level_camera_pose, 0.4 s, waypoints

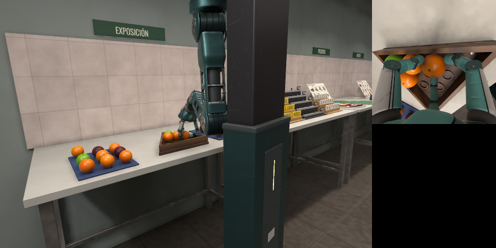R -15 269 1098, -16 96 23, 43 28 -86, 48, tips 0 -33 152, 28 16 152, -28 16 152. Base. Camera 323, -1 19 98, 100 4 0
R496567524484596523543528414048t500500500i500500500m500500500 B500500500

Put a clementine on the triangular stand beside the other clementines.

R496568524484596523543528414051t500499500i501501500m499501500
